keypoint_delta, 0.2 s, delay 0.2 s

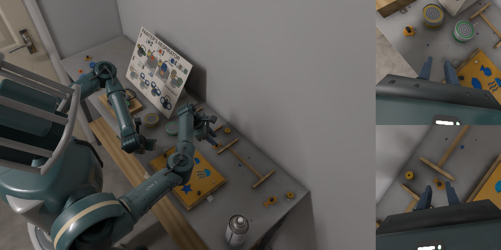R 111 993 753, 58 82 -4, -9 1 -100, 33. L -176 974 722, 13 78 61, 98 1 -22, 30. Base. Camera 1049, 0 77 64, 100 0 0

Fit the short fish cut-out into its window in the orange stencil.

R505504499499501499499501499 L500500500500500500500499500 B500500500
